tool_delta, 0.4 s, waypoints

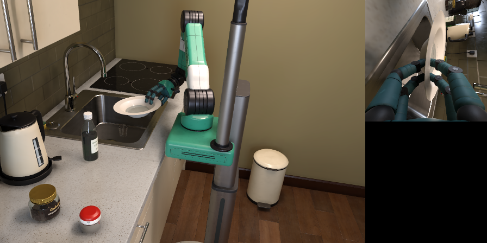R -114 702 1516, -64 45 -63, -39 -89 -24, 0, tips 19 -5 145, 18 8 147, -18 9 148, -18 -7 146. Camera 953, 3 47 88, 100 -7 0

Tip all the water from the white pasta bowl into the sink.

R489516503518509521500t500520489i500460468m500457465r500537475
